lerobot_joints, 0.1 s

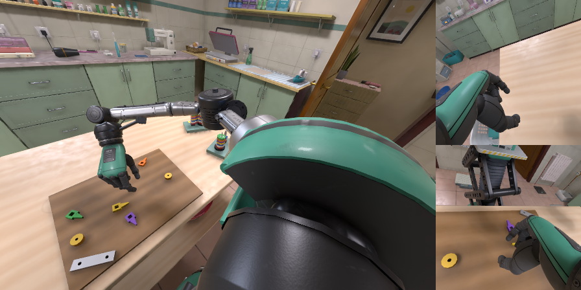R joints 90 46 -94 79 122 -97 -91, 437 -220 868, -21 -17 -96, -63 78 0, 20, tips 15 23 124, 16 71 125, 7 43 74, -10 40 66, -22 39 59. L joints 83 76 -67 106 81 -60 36, 550 303 1001, 0 -26 -97, -100 0 0, 31, tips 15 -15 124, 15 -79 125, 6 -44 74, -10 -40 66, -21 -39 60. Torso joints 233. Base. Head -61 36. Camera 103 -77 1295, 31 -71 -63, -87 -49 12
{"right_j1.pos": 89.6, "right_j2.pos": 46.4, "right_j3.pos": -94.1, "right_j4.pos": 79.3, "right_j5.pos": 121.8, "right_j6.pos": -96.8, "right_j7.pos": -91.4, "right_grip.pos": 20, "right_thumb_x.pos": 15.1, "right_thumb_y.pos": 22.7, "right_thumb_z.pos": 124.1, "right_index_x.pos": 15.6, "right_index_y.pos": 71.4, "right_index_z.pos": 124.9, "right_middle_x.pos": 6.6, "right_middle_y.pos": 43.1, "right_middle_z.pos": 73.6, "right_ring_x.pos": -9.8, "right_ring_y.pos": 40.1, "right_ring_z.pos": 65.7, "right_little_x.pos": -21.7, "right_little_y.pos": 39.2, "right_little_z.pos": 59.1, "left_j1.pos": 82.9, "left_j2.pos": 75.9, "left_j3.pos": -67.4, "left_j4.pos": 105.7, "left_j5.pos": 81.1, "left_j6.pos": -59.8, "left_j7.pos": 35.5, "left_grip.pos": 32, "left_thumb_x.pos": 14.7, "left_thumb_y.pos": -15.2, "left_thumb_z.pos": 124.1, "left_index_x.pos": 15.3, "left_index_y.pos": -78.5, "left_index_z.pos": 125.0, "left_middle_x.pos": 6.3, "left_middle_y.pos": -43.5, "left_middle_z.pos": 74.3, "left_ring_x.pos": -9.6, "left_ring_y.pos": -40.4, "left_ring_z.pos": 65.5, "left_little_x.pos": -21.2, "left_little_y.pos": -39.3, "left_little_z.pos": 59.5, "t1.pos": 233.3, "forward.pos": 0.0, "left.pos": 0.0, "turn_left.pos": 0.0, "pan.pos": -60.9, "tilt.pos": 35.7}

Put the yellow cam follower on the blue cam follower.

{"right_j1.pos": 89.4, "right_j2.pos": 34.6, "right_j3.pos": -95.2, "right_j4.pos": 72.6, "right_j5.pos": 119.1, "right_j6.pos": -100.3, "right_j7.pos": -98.9, "right_grip.pos": 20, "right_thumb_x.pos": 15.4, "right_thumb_y.pos": 22.7, "right_thumb_z.pos": 124.2, "right_index_x.pos": 15.6, "right_index_y.pos": 71.4, "right_index_z.pos": 124.9, "right_middle_x.pos": 6.6, "right_middle_y.pos": 43.1, "right_middle_z.pos": 73.3, "right_ring_x.pos": -9.9, "right_ring_y.pos": 40.3, "right_ring_z.pos": 65.4, "right_little_x.pos": -21.5, "right_little_y.pos": 39.3, "right_little_z.pos": 59.1, "left_j1.pos": 82.7, "left_j2.pos": 76.0, "left_j3.pos": -67.5, "left_j4.pos": 105.7, "left_j5.pos": 81.1, "left_j6.pos": -59.7, "left_j7.pos": 35.5, "left_grip.pos": 33, "left_thumb_x.pos": 14.7, "left_thumb_y.pos": -15.2, "left_thumb_z.pos": 124.0, "left_index_x.pos": 15.3, "left_index_y.pos": -78.6, "left_index_z.pos": 125.0, "left_middle_x.pos": 6.3, "left_middle_y.pos": -43.5, "left_middle_z.pos": 74.4, "left_ring_x.pos": -9.6, "left_ring_y.pos": -40.5, "left_ring_z.pos": 65.6, "left_little_x.pos": -21.2, "left_little_y.pos": -39.5, "left_little_z.pos": 59.3, "t1.pos": 234.2, "forward.pos": 0.0, "left.pos": -0.1, "turn_left.pos": 0.0, "pan.pos": -60.8, "tilt.pos": 35.7}
